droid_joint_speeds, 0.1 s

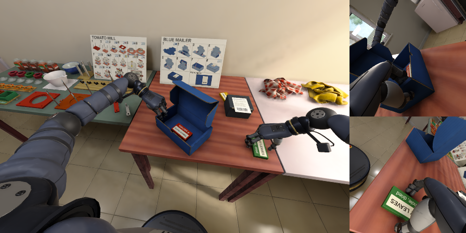R joints 89 56 -107 86 130 -60 -80, 517 -259 14, 0 0 -100, -4 100 0, 76, tips 15 1 124, 24 92 125, 7 92 125, -10 40 66, -21 39 60. L joints 58 45 -54 72 123 -88 -100, 534 206 55, 6 -39 -92, 44 84 -33, 4, tips 14 -35 124, 25 -53 125, 3 -55 125, -10 -41 57, -21 -40 52. Torso joints 611. Base. Camera 127 22 523, 66 19 -73, 28 -96 0

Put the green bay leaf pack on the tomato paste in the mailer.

[0.00, -0.01, 0.00, -0.01, 0.00, 0.00, -0.01, 0.21, 0.000, 0.000, 0.000, 0.000, 0.000, 0.000, 0.000, 0.000, 0.000, 0.000, 0.000, 0.000, 0.000, 0.000, 0.000, -0.33, 0.35, 0.13, 0.66, 0.05, 0.60, 0.40, 1.00, 0.000, 0.000, 0.000, 0.000, 0.000, 0.000, 0.000, 0.000, 0.000, 0.000, 0.000, 0.000, 0.000, 0.000, 0.000, 0.000, 0.000, 0.000, 0.00]
